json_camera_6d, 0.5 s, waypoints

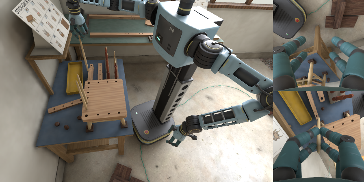R -349 -346 852, -9 63 78, 98 20 -5, 0, tips 19 -4 131, 19 9 131, -19 12 131, -19 -11 131. L 210 280 818, -28 55 79, -33 71 -62, 50, tips 19 33 131, 19 -33 131, -19 -33 131, -19 33 131. Base. Camera 1595, 9 -63 -77
{"right": {"position": [-0.349, -0.346, 0.852], "rotation": [0.189, -0.754, 0.629, 0.978, 0.200, -0.054], "gripper": 0.000, "thumb": [0.019, -0.004, 0.131], "index": [0.019, 0.009, 0.131], "middle": [-0.019, 0.012, 0.131], "ring": [-0.019, -0.011, 0.131]}, "left": {"position": [0.210, 0.280, 0.818], "rotation": [0.901, 0.434, 0.016, -0.333, 0.714, -0.617], "gripper": 0.050, "thumb": [0.019, 0.033, 0.131], "index": [0.019, -0.033, 0.131], "middle": [-0.019, -0.033, 0.131], "ring": [-0.019, 0.033, 0.131]}, "base": [0.000, 0.000, 0.000]}

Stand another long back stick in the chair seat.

{"right": {"position": [-0.310, -0.185, 0.713], "rotation": [0.094, -0.768, 0.634, 0.992, 0.126, 0.006], "gripper": 0.000, "thumb": [0.019, -0.002, 0.130], "index": [0.019, 0.005, 0.129], "middle": [-0.019, 0.008, 0.129], "ring": [-0.019, -0.007, 0.129]}, "left": {"position": [0.210, 0.281, 0.818], "rotation": [0.901, 0.434, 0.016, -0.333, 0.714, -0.616], "gripper": 0.049, "thumb": [0.019, 0.033, 0.131], "index": [0.019, -0.033, 0.131], "middle": [-0.019, -0.033, 0.131], "ring": [-0.019, 0.033, 0.131]}, "base": [0.000, 0.000, 0.000]}
